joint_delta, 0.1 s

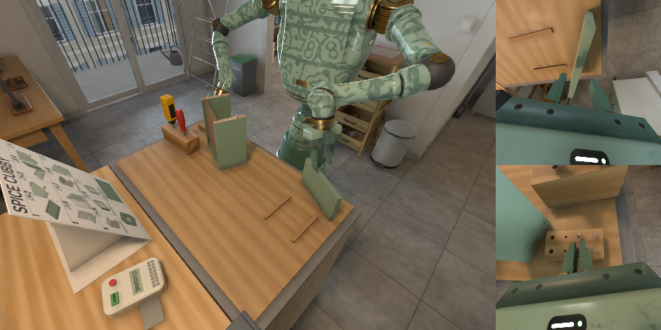R joints 30 65 -78 108 0 -46 -76, 413 -335 59, 70 4 -71, 5 -100 0, 6. L joints 75 44 -93 99 90 -103 150, 480 278 173, 16 27 -95, -85 53 1, 44. Torso joints 441. Base. Camera 1082 458 704, -56 -46 -68, -63 77 -1

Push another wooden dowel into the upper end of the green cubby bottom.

R506511501517515494493494 B500500500
